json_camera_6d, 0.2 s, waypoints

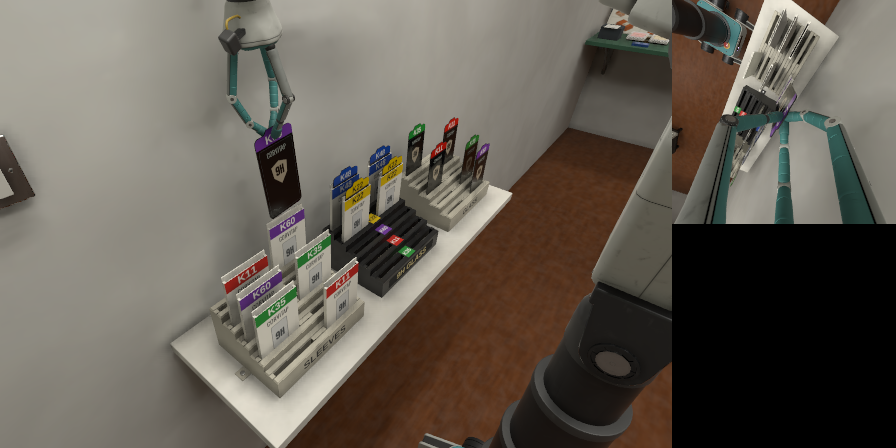R -109 -156 681, 6 74 67, -77 -39 51, 0, tips 0 -7 199, 4 3 199, -4 3 199. Base. Camera 698, 0 -80 -60
{"arm": {"position": [-0.109, -0.156, 0.681], "rotation": [-0.640, 0.542, -0.544, -0.765, -0.391, 0.511], "gripper": 0.000, "thumb": [0.000, -0.007, 0.199], "index": [0.004, 0.003, 0.199], "middle": [-0.004, 0.003, 0.199]}, "base": [0.000, 0.000, 0.000]}

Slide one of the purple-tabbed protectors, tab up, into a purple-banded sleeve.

{"arm": {"position": [-0.107, -0.150, 0.683], "rotation": [-0.640, 0.543, -0.544, -0.765, -0.391, 0.511], "gripper": 0.011, "thumb": [0.000, 0.007, 0.194], "index": [-0.012, -0.007, 0.192], "middle": [0.011, -0.006, 0.192]}, "base": [0.000, 0.000, 0.000]}
